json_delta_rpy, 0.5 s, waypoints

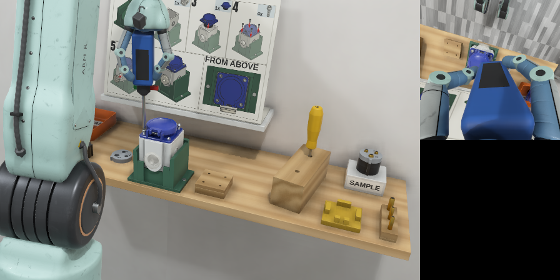R 370 52 265, -12 -2 -99, 25 97 -5, 42, tips 0 -25 145, 38 7 146, -12 20 142. Base. Camera -474 -350 591, 85 26 -46, 32 -95 6

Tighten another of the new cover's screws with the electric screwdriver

{"arm": {"position": {"x": 0.3, "y": 0.6, "z": -11.0}, "rotation": {"roll": 0.0, "pitch": -0.2, "yaw": 0.0}, "grip": 0.19, "thumb": {"thumb_x": -1.0, "thumb_y": 24.3, "thumb_z": -11.2}, "index": {"index_x": -45.5, "index_y": -12.0, "index_z": -21.2}, "middle": {"middle_x": 18.2, "middle_y": -22.7, "middle_z": -14.3}}, "base": {"forward": -0.1, "left": 0.0, "turn_left": 0.0}}
